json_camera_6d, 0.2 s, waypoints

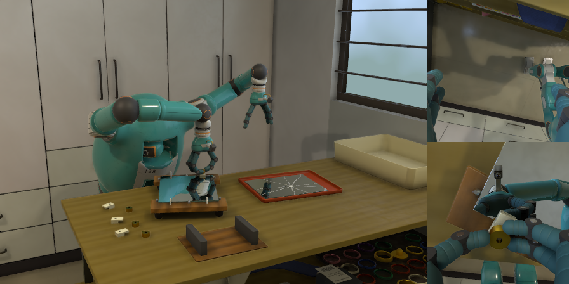R -40 118 1822, 1 97 26, -81 15 -56, 15, tips 0 -17 129, 12 13 130, -12 18 131. L 204 -88 2169, 0 96 26, -79 16 -59, 126, tips 0 75 145, 12 -74 147, -12 -74 147. Base. Camera 640, 0 -97 -26
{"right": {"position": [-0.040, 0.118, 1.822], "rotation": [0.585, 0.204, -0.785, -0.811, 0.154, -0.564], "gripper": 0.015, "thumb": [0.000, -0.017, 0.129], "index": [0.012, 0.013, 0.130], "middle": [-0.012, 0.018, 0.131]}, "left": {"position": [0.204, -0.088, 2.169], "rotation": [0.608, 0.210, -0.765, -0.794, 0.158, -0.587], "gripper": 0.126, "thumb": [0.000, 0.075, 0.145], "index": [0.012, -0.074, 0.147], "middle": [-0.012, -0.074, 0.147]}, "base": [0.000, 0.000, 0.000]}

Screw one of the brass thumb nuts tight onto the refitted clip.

{"right": {"position": [-0.042, 0.118, 1.823], "rotation": [0.143, 0.250, -0.958, -0.990, 0.039, -0.138], "gripper": 0.000, "thumb": [0.000, -0.009, 0.125], "index": [0.012, 0.008, 0.127], "middle": [-0.012, 0.007, 0.126]}, "left": {"position": [0.203, -0.088, 2.169], "rotation": [0.608, 0.210, -0.766, -0.794, 0.158, -0.587], "gripper": 0.126, "thumb": [0.000, 0.075, 0.145], "index": [0.012, -0.074, 0.147], "middle": [-0.012, -0.074, 0.147]}, "base": [0.000, 0.000, 0.000]}
